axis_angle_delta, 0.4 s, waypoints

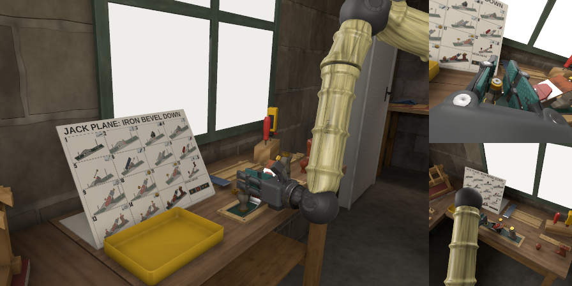R 823 -177 103, 76 -64 -5, -65 -76 0, 23. Base. Camera 773 658 426, 17 -95 -26, -98 -18 3

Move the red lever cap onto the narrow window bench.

position: -0.1 0.2 0.3; rotation: 0.43 0.85 0.31 0.3; gripper: 3.1
base: 0.0 0.0 0.0
